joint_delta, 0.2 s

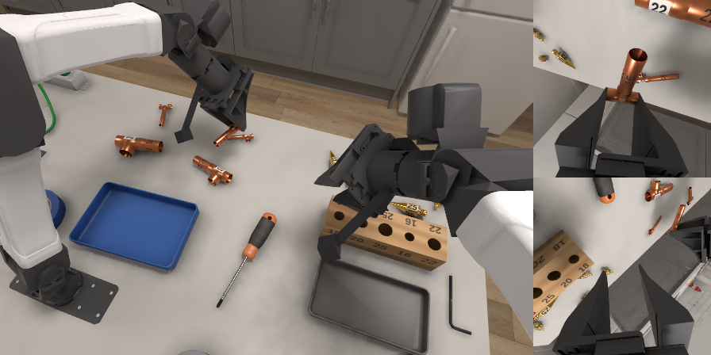R joints 20 -16 118 41 71 41, 323 -117 167, 43 50 -75, 10 80 59, 43. L joints 17 25 83 47 69 8, 463 109 98, 28 -45 -85, 29 88 -37, 38. Camera 58 -100 579, 52 17 -84, 33 -95 0

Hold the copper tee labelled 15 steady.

R568497517435523588497 L538461563457486606490
